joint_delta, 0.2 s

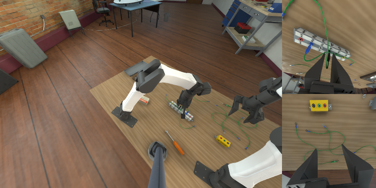R joints 0 24 76 80 89 1, 398 -294 118, 1 1 -100, 1 100 1, 75. L joints 49 27 86 58 102 53, 325 0 49, 25 2 -97, -9 100 0, 22. Camera -99 42 637, 49 34 -80, 57 -82 0

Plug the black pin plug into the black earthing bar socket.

L500500499506500500500
